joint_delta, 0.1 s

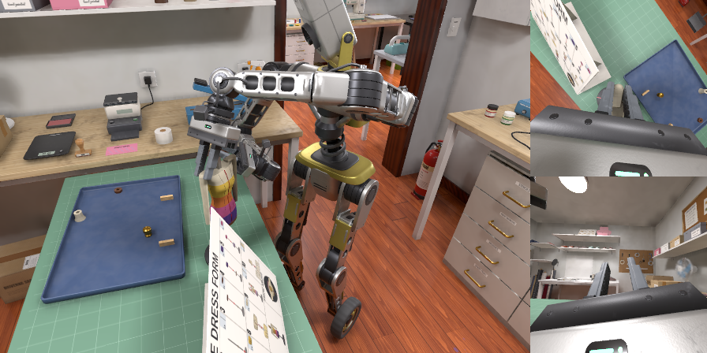R joints 12 33 -67 117 78 97 70, 368 -186 228, 72 -40 57, -60 -77 22, 32. L joints 116 7 -104 73 89 -79 -105, 572 9 323, 49 8 -87, 17 -99 0, 17. Torso joints 467. Base. Camera 948 556 751, -60 -57 -56, -68 73 0

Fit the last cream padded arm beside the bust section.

L496500498501496504502494 B500500500
